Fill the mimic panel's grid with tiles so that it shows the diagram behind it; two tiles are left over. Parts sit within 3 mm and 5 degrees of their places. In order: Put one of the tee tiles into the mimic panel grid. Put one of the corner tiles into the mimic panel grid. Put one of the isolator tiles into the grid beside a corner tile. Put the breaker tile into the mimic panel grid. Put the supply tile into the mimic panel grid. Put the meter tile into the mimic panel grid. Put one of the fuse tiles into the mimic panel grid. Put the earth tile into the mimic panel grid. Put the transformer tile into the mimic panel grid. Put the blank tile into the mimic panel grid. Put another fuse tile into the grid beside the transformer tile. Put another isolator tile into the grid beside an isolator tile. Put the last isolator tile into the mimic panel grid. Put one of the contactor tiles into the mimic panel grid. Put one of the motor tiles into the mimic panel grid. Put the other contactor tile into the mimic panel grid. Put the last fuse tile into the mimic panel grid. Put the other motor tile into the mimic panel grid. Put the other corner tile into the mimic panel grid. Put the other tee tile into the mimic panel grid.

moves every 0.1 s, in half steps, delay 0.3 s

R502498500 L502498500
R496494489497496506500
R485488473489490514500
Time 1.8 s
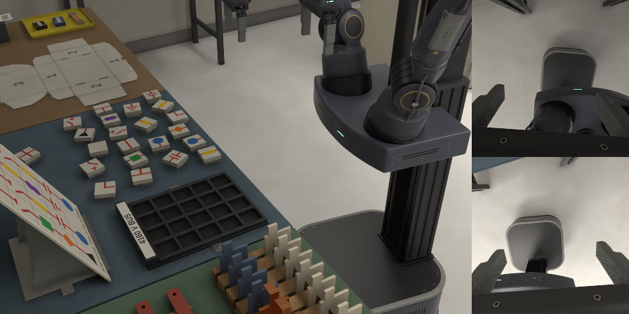C535 R495658627500600500470500595110e551592681 L542634551500600500470500595110e618591540

R474482455483482525500
R466476441478478533500
R462470430475474536500
R457466423472472542500
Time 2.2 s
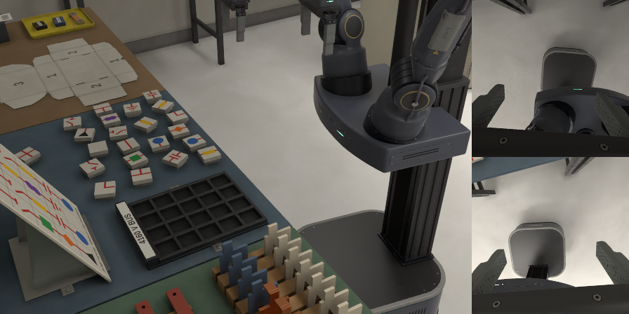C535 R492656623493600495465502594110e552592681 L542634551500600500470500595110e618591540

R456464419472470544500
R456462417470470543500
R459464422470470541500
R464466429473474540500
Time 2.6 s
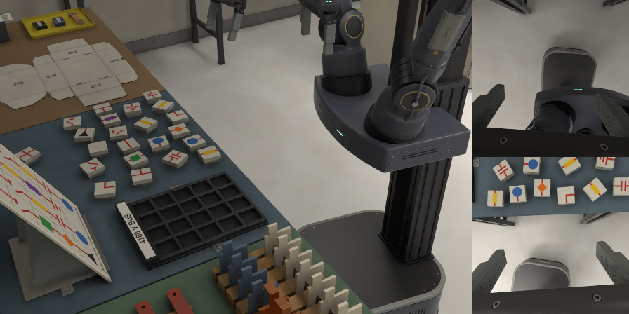C535 R483650607469591473446506584110e553591682 L542634551500600500470500595110e618591540

R469468437478476535500
R476474451481482527500
R485482469487488518500
R494492487
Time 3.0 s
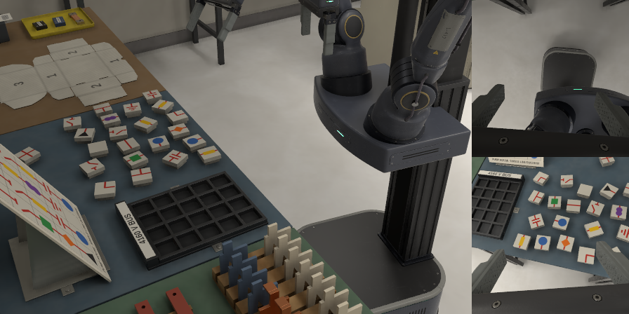C535 R474642589453570446426502568110e551592681 L542634551500600500470500595110e618591540

R500496498
R502498500500500502500
hold
hold
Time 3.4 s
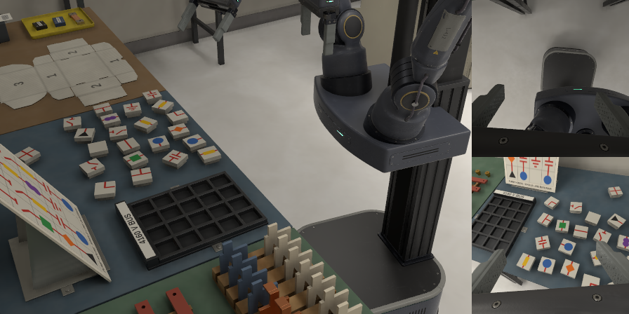C535 R472640585451563440423500564110e550592681 L542634551500600500470500595110e618591540

R504494503 L502494502
R504480503e500482502 L502480502e500482500
R502462502e500464500 L504464501e500464500
R502450500e500456500 L502452500e500456500
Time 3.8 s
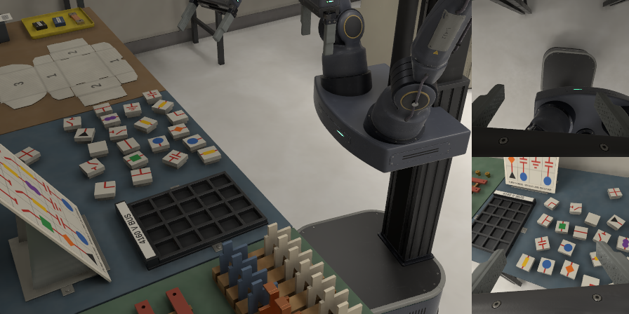C535 R472639585450562440423500563110e550592681 L542633551500600500470500595110e618591540

R502448500e500458500 L502450500e498458500
R502454502e500460500 L502454500e498460500
R502458500e500460500 L502458502e500458500
R504468501e498460500 L502468502e502458500
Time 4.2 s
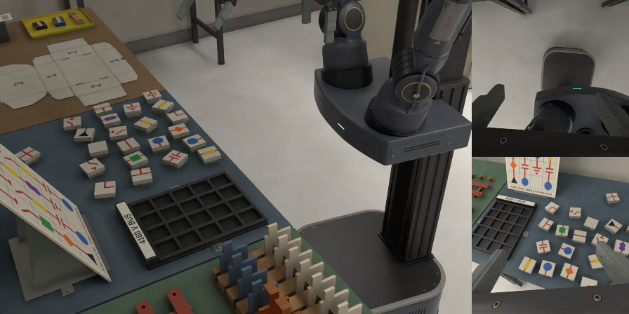C535 R472631585450562440423500563110e550586681 L542625551500600500470500595110e618585540

Re496472499 L502484500e502472500
R502496500
hold
hold
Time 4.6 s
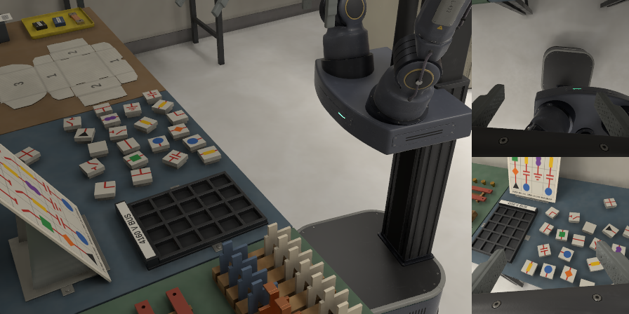C535 R472623585450562440423500563110e550576681 L542618551500600500470500595110e618575540

L504498503
hold
B505503505
B516509515
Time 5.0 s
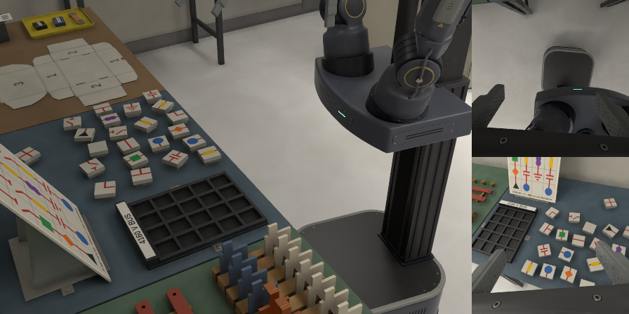C535 R472624585450562440423500564110e550576681 L542618551500600500470500595110e618575540

B528516527
B538522536
B545527543
B551531549
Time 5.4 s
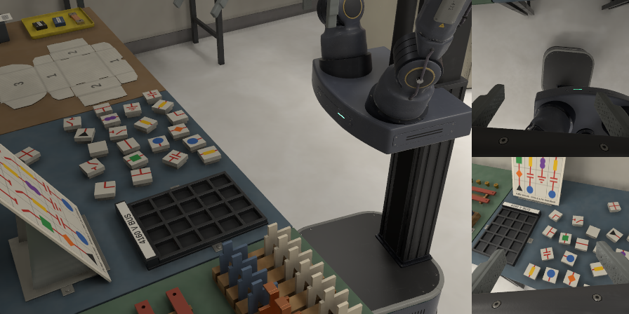C535 R469623575453562437420500560110e542576673 L541617544500600500466500594110e616575535

B553532552
B554532553
B549530548
B543526542
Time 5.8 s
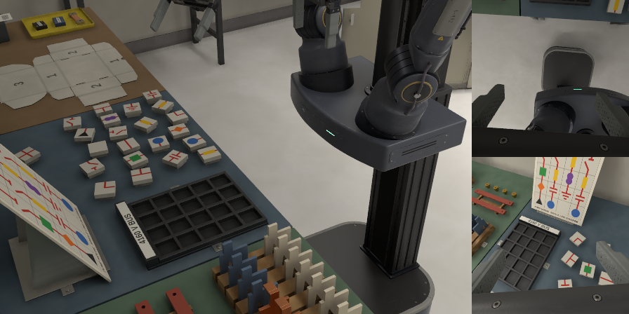C535 R462624542461562432413500550110e526576653 L536618520500600500454500589110e613575523

B536521535
B526515526
B514508514
hold
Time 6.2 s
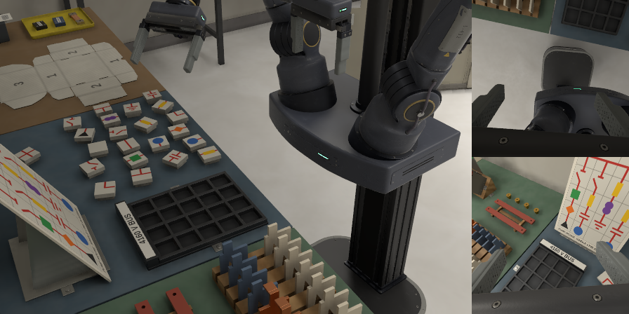C535 R459624503470562428407500538110e506576622 L536618492500600500443500582110e612575506

hold
hold
hold
hold
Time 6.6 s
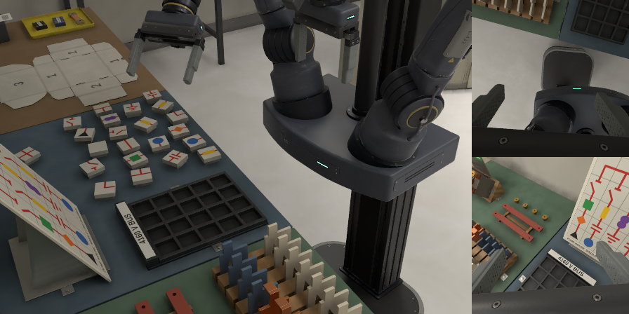C535 R459623494473562426406500534110e501576611 L537618485500600500440500580110e612575500

hold
hold
hold
hold
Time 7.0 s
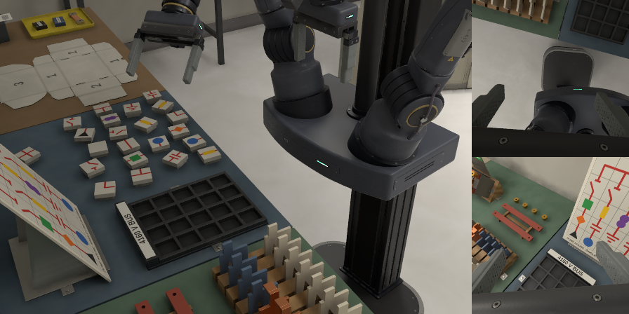C535 R459624494473562427406500534110e500576611 L536618485500600500440500580110e611575500

hold
R495510517516508493460 L506498499
R487522536533516486460 L513498494
R476536555538526482460 L520500489
R465548573538536480500 L523500488
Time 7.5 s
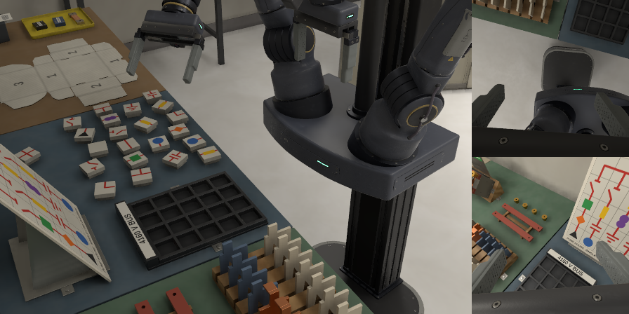C535 R459624494473563427406500535110e500576610 L536618485500600500440500580110e612575500

R455558594537546476500 L525498486
R449564605535552474460 L525498486
R448568611532556469472 L525498486
R453564605528556468500 L523500486
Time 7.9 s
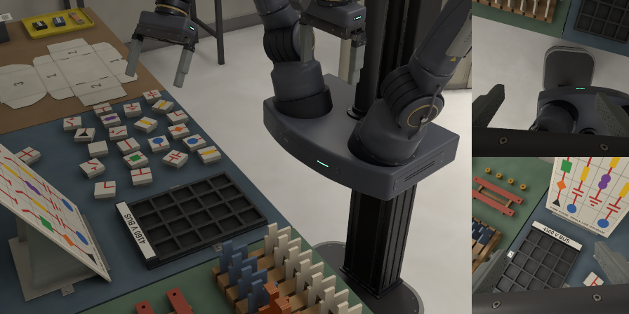C535 R453631505471582450414500551099e499576607 L540618483500600500440500580110e614575501

R452566609525558464500 L525500486
R455562604518554465500 L525498486
R455562602514556468500 L525498486
R453562601509556473500 L525498486
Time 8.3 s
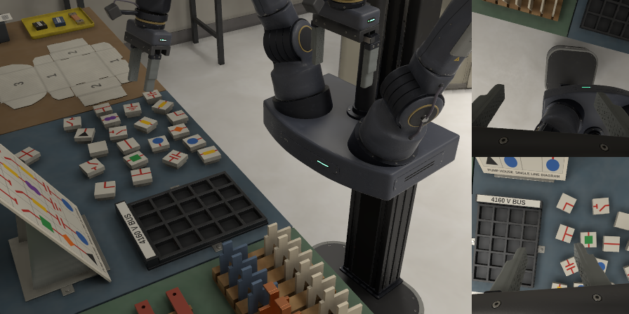C535 R442645528477596483442501581057e496577604 L545618480500600500440500580110e618576502

R450562597503554484500 L525500486
R448562596501556494500 L525500486
R448560596502556500500 L525498486
R448560596500556502500 L525498486
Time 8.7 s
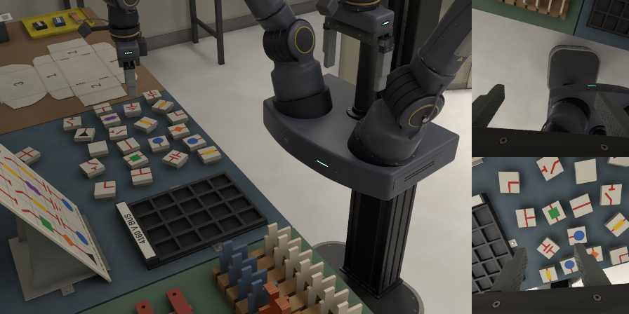C535 R430661552499600499485501599057e487582603 L550618476500600500440500580110e622577504

R447560594500554500500 L525498486
R447560594500556500500 L525498486
R447560594500554500500 L525500484
R448560596500556502500 L527500485
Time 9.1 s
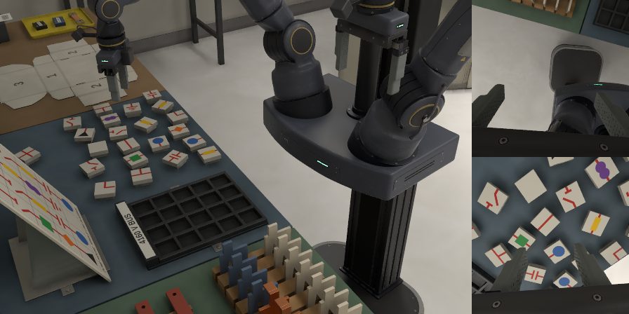C535 R418675573500600499528500596057e482586605 L555618473500600500440500580110e624578506

R448562598502556502500 L525498486
R448560596502556500500 L525498486
R450556587500550500500 L523500486
R458548576500544502500 L521500487
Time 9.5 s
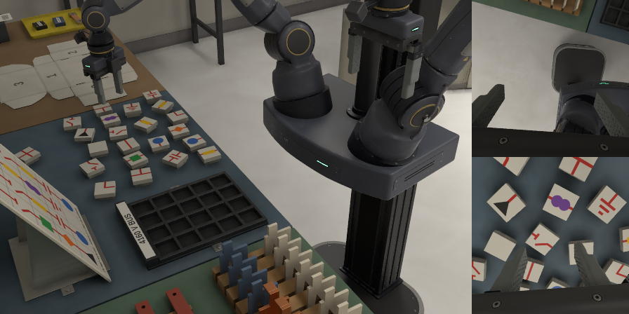C535 R408686590500600499560500580057e475591607 L560618470500600500440500580110e626578507

R471534558500534502500 L518498491
R481522539500522500500 L514498492
R491510519500510500500 L509500496
hold
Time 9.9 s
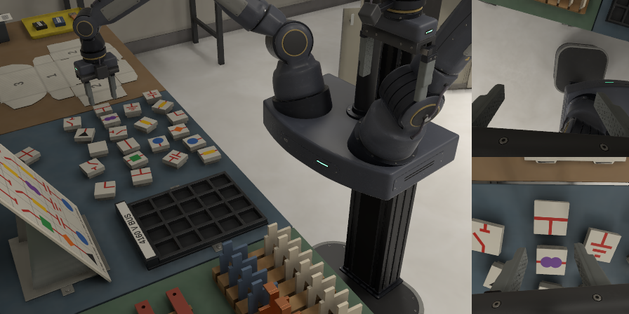C535 R396700611500600500587500549057e464604610 L564618466500600500440500580110e628579508

hold
hold
hold
hold
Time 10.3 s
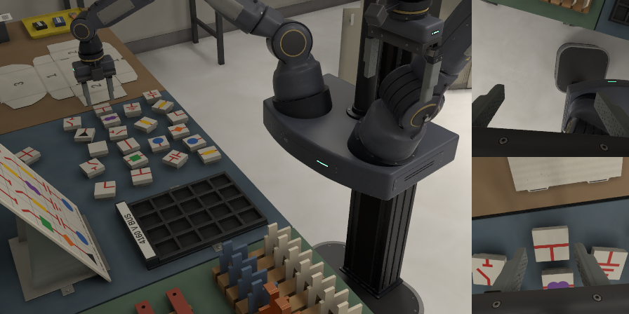C535 R394702615500600499591500542057e462606610 L566618466500600500440500580110e628579508

R504496501 L504498501
hold
hold
hold
R502524498
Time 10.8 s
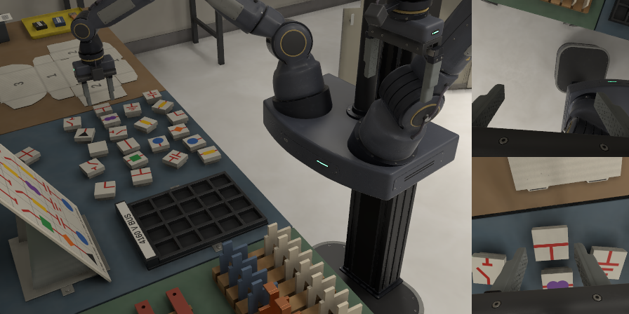C535 R394702615500600500590500543057e463605610 L566617466500600500440500580110e628579508

R502544498500502500484e487520506
R502540500
R502520500500500500480
hold
R504502501
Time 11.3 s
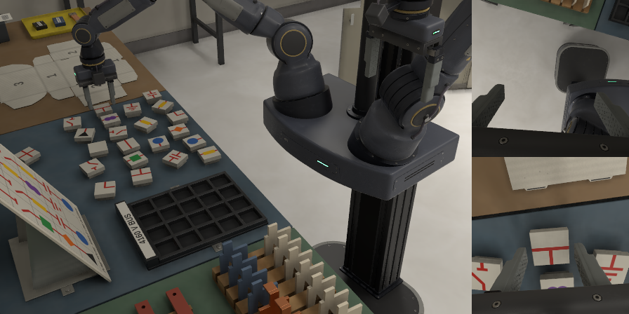C535 R394707614500600500591500542057e461608611 L566617466500600500440500580110e628579508

R504484501
R505462497
R509448483500494502500
R516452466500488500500
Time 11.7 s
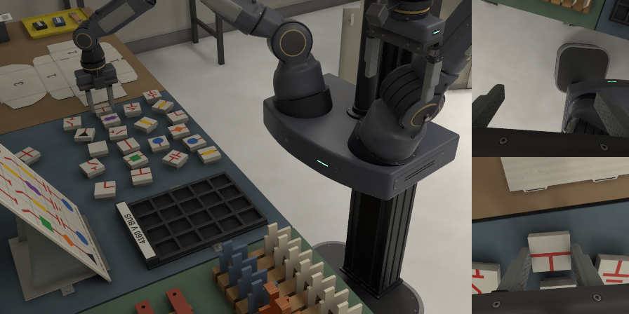C535 R394709614500600500591500542047e460609611 L566618466500600500440500580110e628579508

R525460439500478500500
R535470417500468500500
R545482396500460500500
R550492381500456500500
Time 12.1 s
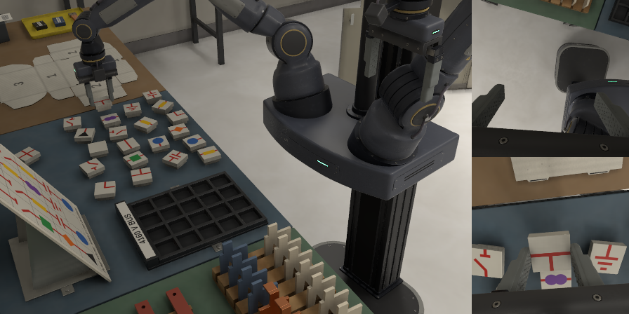C535 R397699609500600500588500548047e466601609 L566617466500600500440500580110e628579508

R550498377500456500500
R551498375500454500500
R553498373500452500500
R553498373498452500500
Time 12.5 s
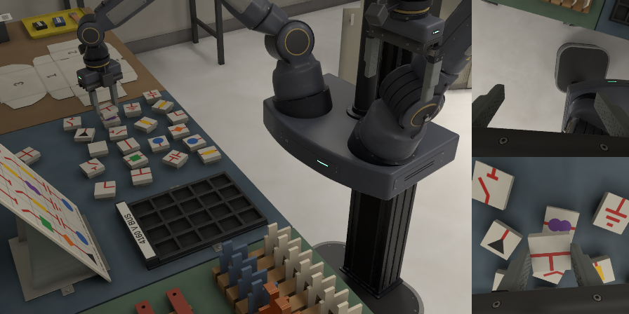C535 R405696589500600500573500569047e470596603 L566617466500600500440500580110e628579508

R552498377498454500500
R553498375500452500500
R553498373500452500500
R550498377500454500500
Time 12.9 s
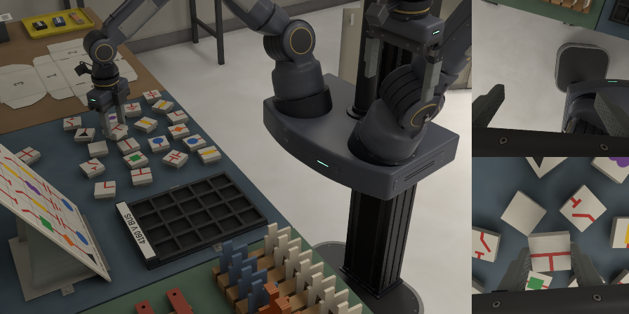C535 R417696559500600500541500591047e473594591 L566618466500600500440500580110e628579508

R553498375498454500500
R553498373498454500500e501528439
R553500375498454500500
R550504379500454502500
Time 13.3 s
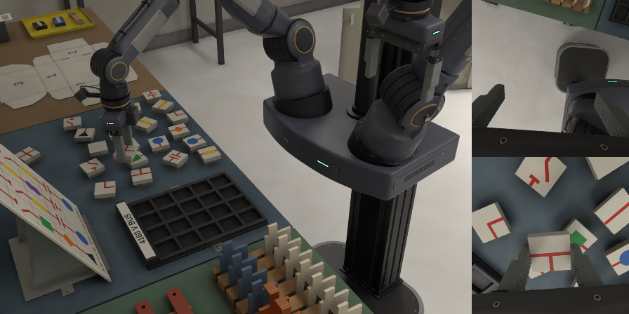C535 R428696532500600500506500600047e474597578 L566618466500600500440500580110e628579508

R546506388500456502500
R542510402498462500500
R531512428498472500500
R521512453498482500500
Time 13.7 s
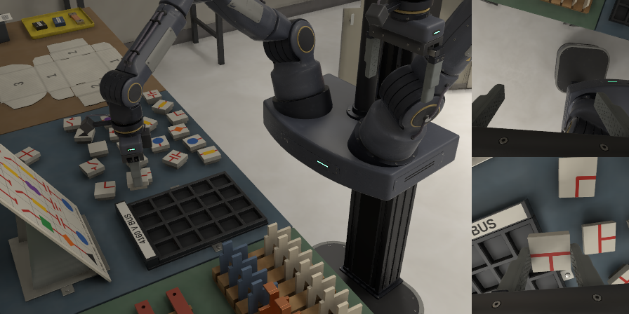C535 R439697505500600500471500596047e476605563 L566618466500600500440500580110e628579508

R510506475500490500500
hold
hold
hold
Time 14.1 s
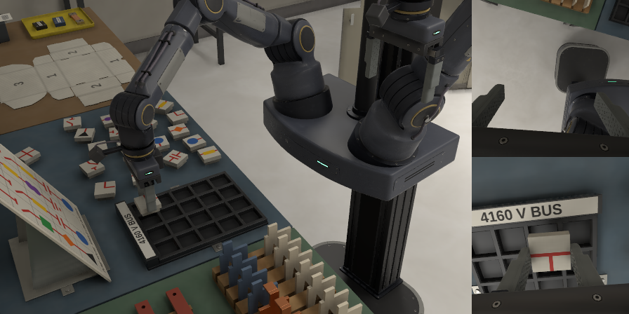C535 R445699491500600500455500589047e477610556 L566618465500600500440500580110e628579508

hold
hold
R499500504
hold
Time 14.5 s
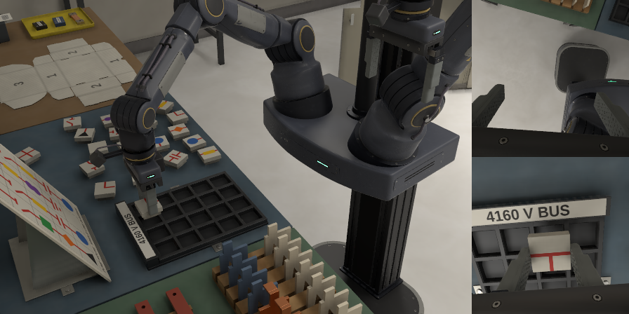C535 R445700490500600500453500588047e477611555 L566618465500600500440500580110e628579508

R499498504
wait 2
R500502500
R498508498
R500514500
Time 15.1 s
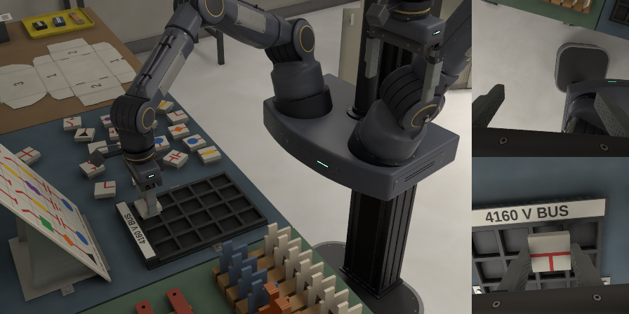C535 R445700490500600500453500588047e477611555 L566618465500600500440500580110e628579508

R500520502
R500526502
R500528502500500502510
R502520502
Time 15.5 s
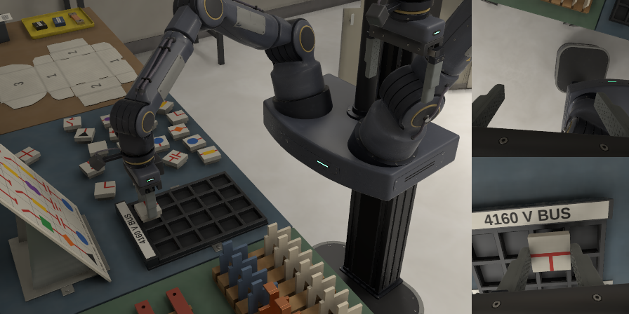C535 R445702489500600500453500588047e477612554 L566618465500600500440500580110e628579508

R500512502
R500506502
R499500504
R501482504
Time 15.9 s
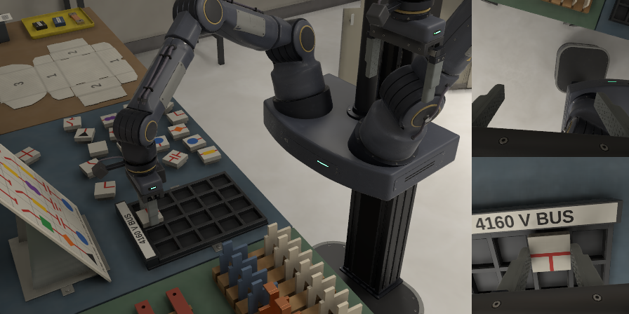C535 R445707489500600500453500588047e476614553 L566618465500600500440500580110e628579508

R499468504
R490464512500504498500
R477464524500508498500
R458466541500514500500
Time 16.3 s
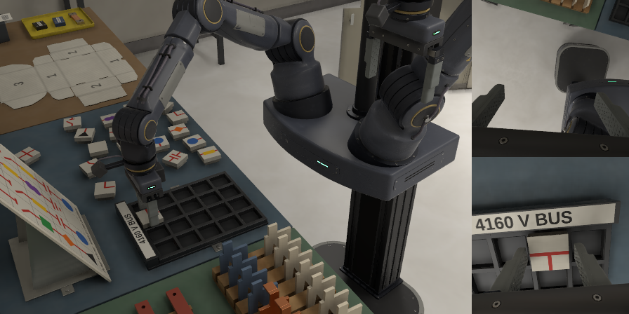C535 R445704490499600500453500588057e476613554 L566618465500600500440500580110e628579508

R441468557500518500500
R426482572500524500500
R419500579500526500500
R419512579500526500500
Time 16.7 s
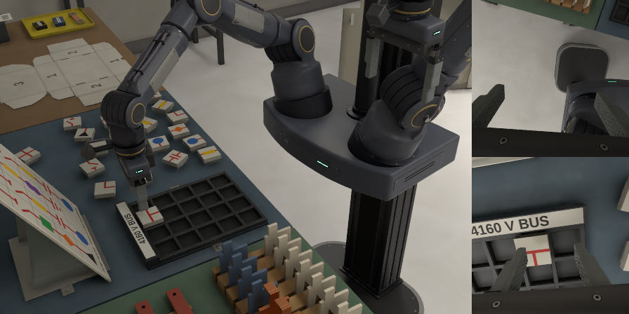C535 R436697498500600500462500593057e474610560 L566618465500600500440500580110e628579508

R431516569500524500500
R448518552500518502500
R465518536500512502500
R484510520500506500500
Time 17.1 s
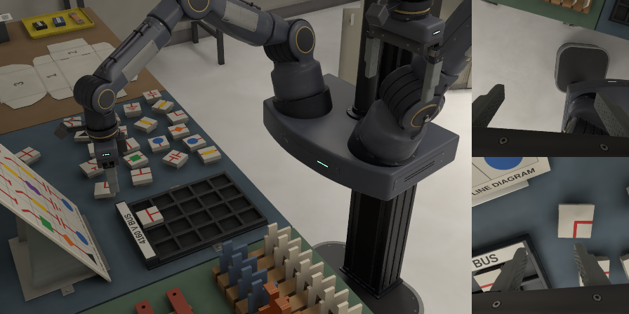C535 R419699513501600500480500598057e468611567 L566618466500600500440500580110e628579508

hold
hold
R502498500
R502502500
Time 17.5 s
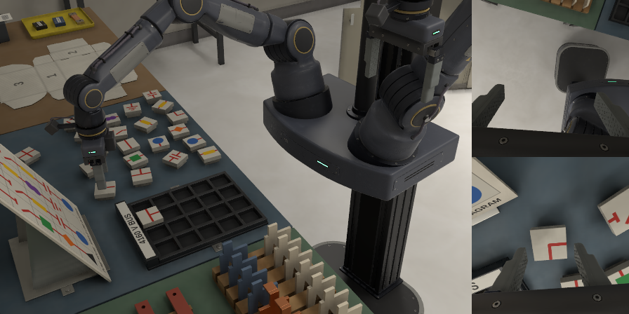C535 R414702518500600500486500599057e466613569 L566618466500600500440500580110e628579508

R502524500
R502544500500500500484
R500538500e488522500
R500518500500500500480
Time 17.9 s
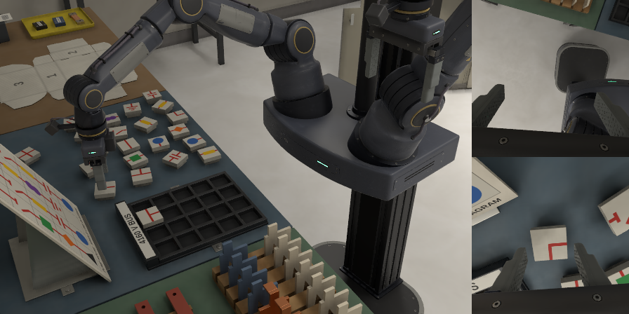C535 R414704518500600500486500599057e465614569 L566618466500600500440500580110e628579508

R502506502
hold
hold
R502494502
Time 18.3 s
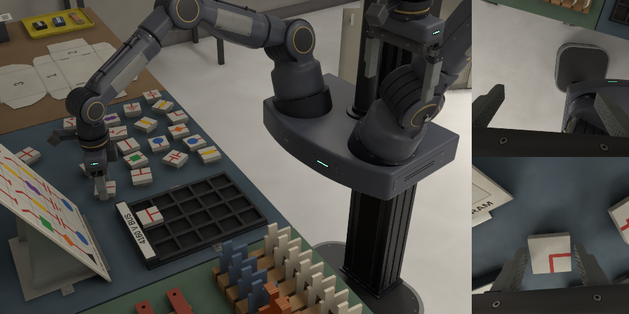C535 R414710517500600500486500599047e464617568 L566618466500600500440500580110e629579508

R502476502
R502458498
R510452490498496500500
R522454478500494500500
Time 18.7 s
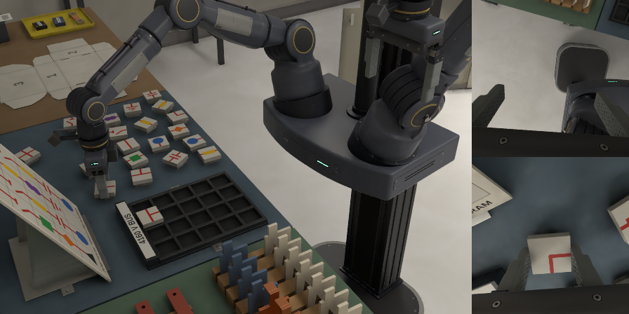C535 R414709518500600500486500599047e464617569 L566618466500600500440500580110e629579508

R538464458500492500500
R551470440500488500500
R564482426500486500500
R572492417500484500500
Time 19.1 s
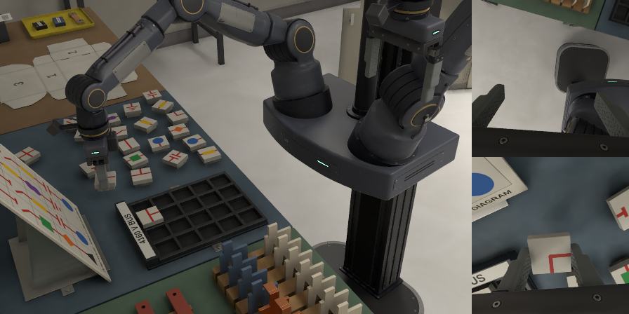C535 R419699512500600500482500598047e467612567 L566618466500600500440500580110e628579508

R577498412500482500500
R577500412500482500500
R577500412498482500500
R575502412498484500500
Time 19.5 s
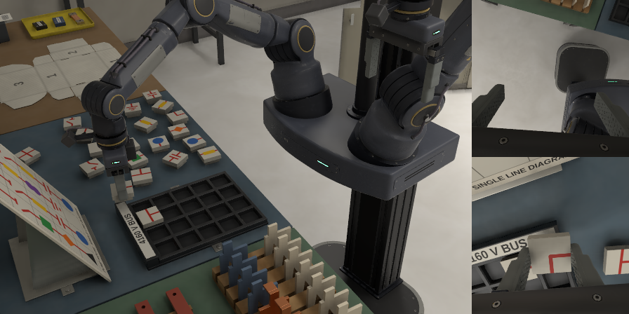C535 R434696495500600500470500596047e474613557 L566618465500600500440500580110e628579508

R569506421500484500500
R561512430500486500500
R544512449498490502500
R530512467498492500500
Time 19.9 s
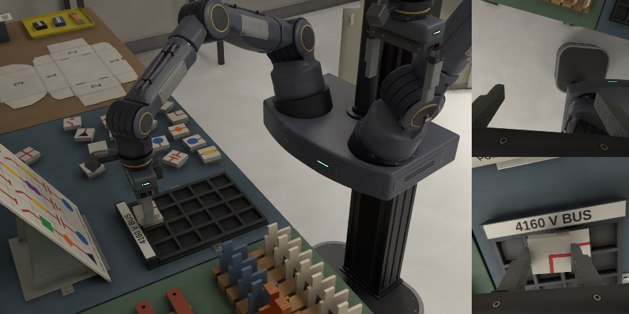C535 R448697478500600500460500592047e479617548 L566618465500600500440500580110e628579508

R515506486
hold
hold
hold
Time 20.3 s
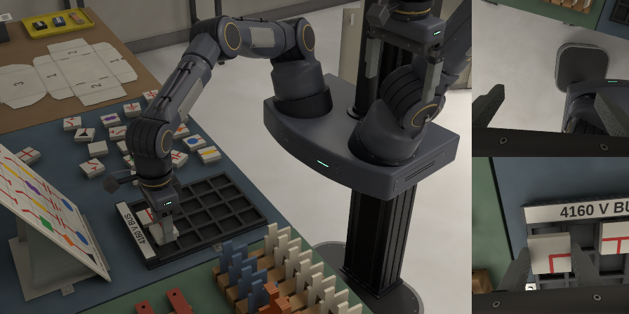C535 R457700467500600500453500588047e486625538 L566618465500600500440500580110e628579508

R500514502
R500528502
R500534502
R502528502500500502510
R501520504
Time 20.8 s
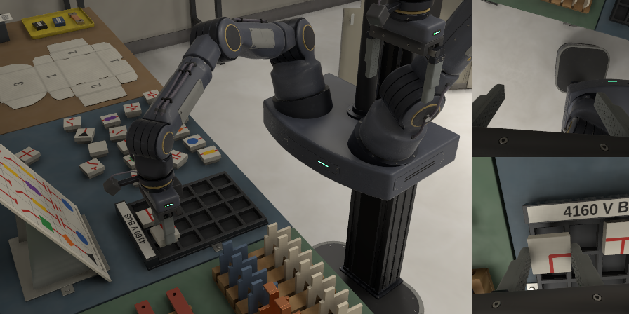C535 R457701467500600500453500588047e486625538 L566618465500600500440500580110e628579508

R502510502500500500500
R500504502
R500498502
R499482504
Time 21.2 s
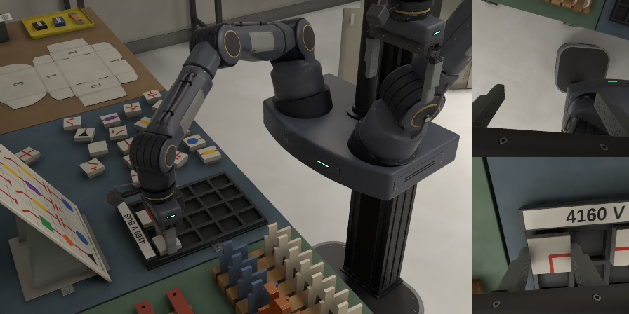C535 R457708467500600500453500588053e485628537 L566618465500600500440500580110e628579508

R499468506
R493462515500492500500
R483464529500482500500
R465464549500470500500
